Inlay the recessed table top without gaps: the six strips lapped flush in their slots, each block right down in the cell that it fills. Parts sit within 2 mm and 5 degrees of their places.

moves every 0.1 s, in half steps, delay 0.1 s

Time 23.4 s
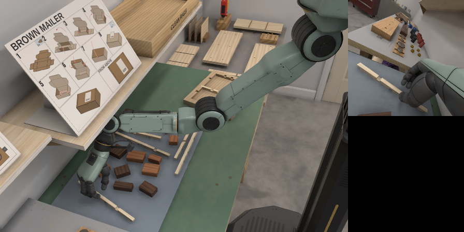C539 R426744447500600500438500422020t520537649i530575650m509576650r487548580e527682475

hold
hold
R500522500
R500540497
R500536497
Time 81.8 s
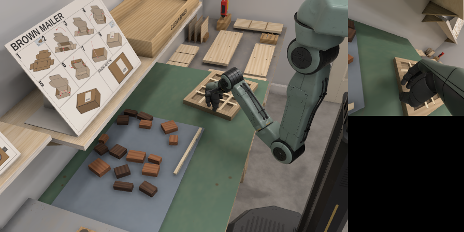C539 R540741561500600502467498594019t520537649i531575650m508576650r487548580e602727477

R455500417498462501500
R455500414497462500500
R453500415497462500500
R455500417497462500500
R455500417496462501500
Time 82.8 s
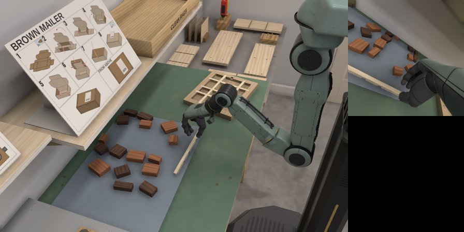C539 R516741516500600501415500552019t520537649i531575650m508576650r487548580e612726472

R480510465498484501500
R488510479498490501500
R495508489498494501500
hold
hold
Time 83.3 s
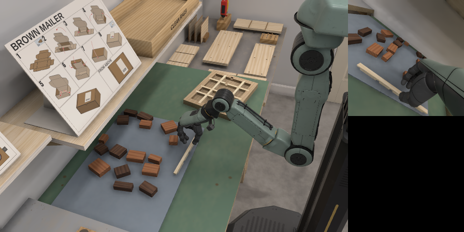C539 R512744509500600501409500542019t520537649i531575650m508576650r487548580e612726473

hold
R500520500497500500500
R500538500
R500534500
R500522500
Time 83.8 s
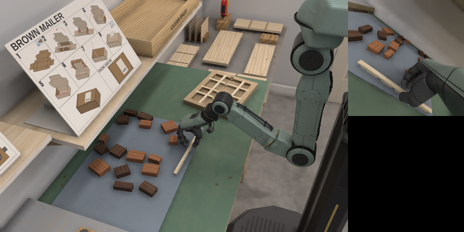C539 R512749509500600499409501542019t520537649i531575650m508576650r487548580e614726472

R500512500
hold
hold
Rt500503500i500497500m500498500
Rt500506500i500494500m500495500
Rt500506500i500494500m500495500
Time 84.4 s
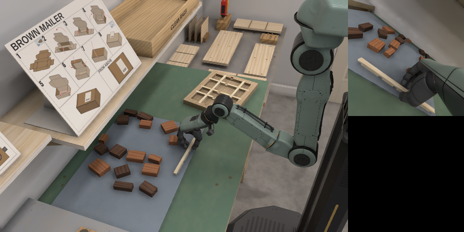C539 R512751509500600500409500542016t520538649i531574650m508574650r487548580e615726471

Rt500506500i500493500m500495500
Rt500501500i500498500m500495500
Rt500503499i499497499m500499500
Rt501512496i498494497m500497498r500500499
Rt502521493i498490496m499493496r500500496
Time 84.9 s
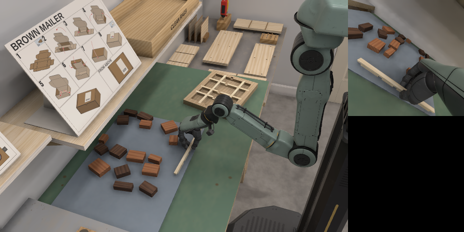C539 R512751509500600500409500542009t519541649i531569651m508569650r487548580e615726471

Rt503525491i498487496m499490495
Rr500500496
Ri497487495r500500497
Ri497488495r500500497
Rr500501497
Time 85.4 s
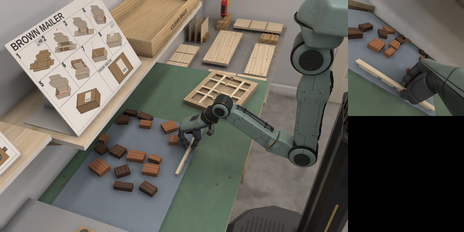C539 R512751509500600499409500542006t519543649i531568650m508569650r487548574e615726471

R500498500
R500488500r500501497
R500474500
R502462506r500501497
R507458517500502500500
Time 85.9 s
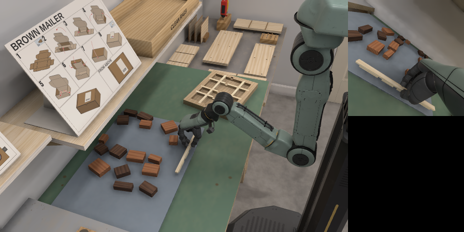C539 R512747509500600500409500542006t519543649i531568650m508569650r487550569e614726472

R519470543500504500500
R529484568500504500500r499502499
R535494583500504500500
R538500591500506500500
R541502594500506500500
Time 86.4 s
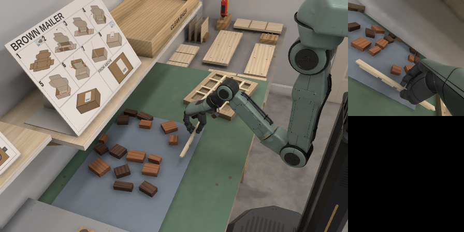C539 R519741526499600499411500545006t519543649i531568650m508569650r486552567e609726472

R542500596500506500500
R543500597502506499500
R543500597503506500500
R543500597503506500500
R543500597502508499500
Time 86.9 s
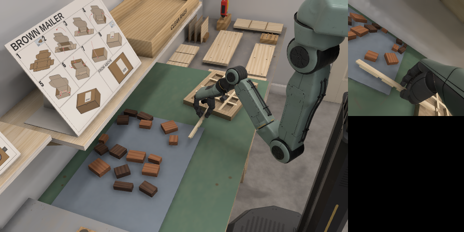C539 R531742552498600499413499550006t519543649i531568650m508569650r486552567e602727478

R541498598502508499500
R541498598500506500500
R542500596500506500500
R542500596502506499500
R543498597503506500500
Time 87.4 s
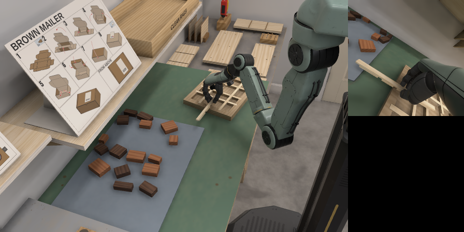C539 R543742579497600498416499555006t519543649i531568650m508569650r486552567e597725494

R543498597503506500500
R540500592502506499500
R538500586502506499500
R533504573503506500500
R524508557503504500500
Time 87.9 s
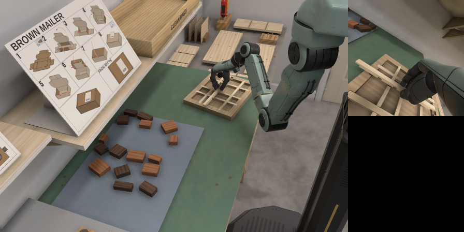C539 R554742605497600499419498559006t519543649i531568650m508569650r486552567e596720512

R516512535
R508516521502502499500
R503512508
hold
hold
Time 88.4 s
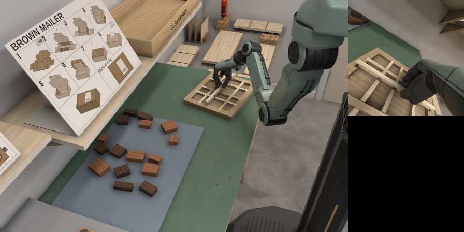C539 R558745612497600499420498560006t519543649i531568650m508569650r486552567e597718518

R500500500
Rm499489494
R501502502
R501506502501500502500
R500508500
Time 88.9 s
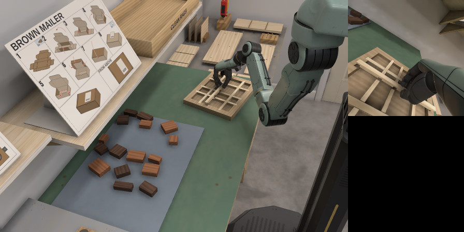C539 R558745612497600500420498560006t519543649i531568650m508569649r486552567e597718518

R499510498500498500500
R498510497
R495508496
R496508498
R497506500
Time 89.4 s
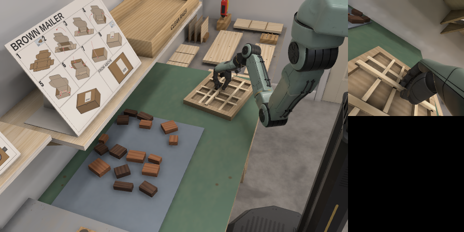C539 R557748612497600500420497560006t519543649i531568650m508569649r486552567e597718517

R500506497
R503502498
R505502496
R505502496
R504502499
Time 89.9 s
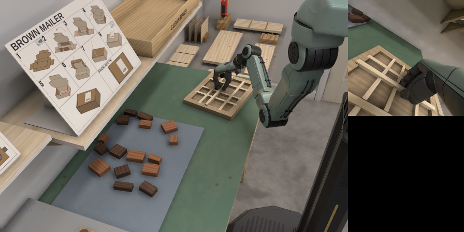C539 R558749611496600500420497560006t519543649i531568650m508569649r486552567e597719516

R504502502
R502502503
R500502503
R497502502
R497500502
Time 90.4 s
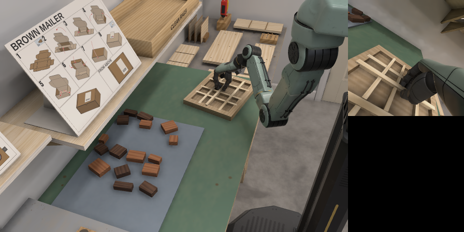C539 R558749612496600500420497560006t519543649i531568650m508569649r486552567e598719516

R497500502
R497500500
R500500497
R502502496
R502500499
R500500500
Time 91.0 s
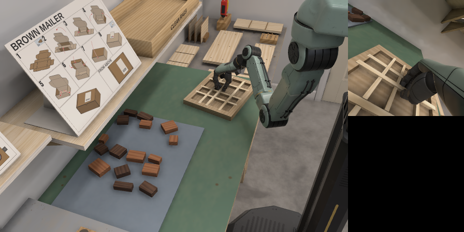C539 R558750612496600500420497560006t519543649i531568650m508569649r486552567e598719516

hold
R498500501
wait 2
Rt504519494i498490497m500492497
Rt501507498i499496499m500497499
Rt500499500i500500499m499500500
